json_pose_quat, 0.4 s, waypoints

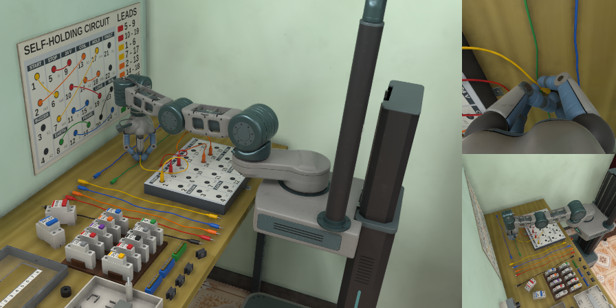R 668 -88 -17, -5 7 -100, 55 -83 -9, 0, tips 0 28 121, 10 0 156, 0 42 158, -11 0 157. Base. Camera -161 1314 870, 29 -83 -47, -93 -36 6
{"arm": {"position": [0.668, -0.088, -0.017], "rotation": [0.042, -0.957, -0.286, 0.011], "gripper": 0.000, "thumb": [0.000, 0.028, 0.121], "index": [0.010, 0.000, 0.156], "middle": [0.000, 0.042, 0.158], "ring": [-0.011, 0.000, 0.157]}, "base": [0.000, 0.000, 0.000]}

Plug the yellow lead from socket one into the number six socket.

{"arm": {"position": [0.664, -0.087, 0.007], "rotation": [0.042, -0.957, -0.287, 0.012], "index": [-0.005, 0.000, 0.149], "middle": [0.000, 0.036, 0.156], "ring": [0.002, 0.000, 0.150]}}
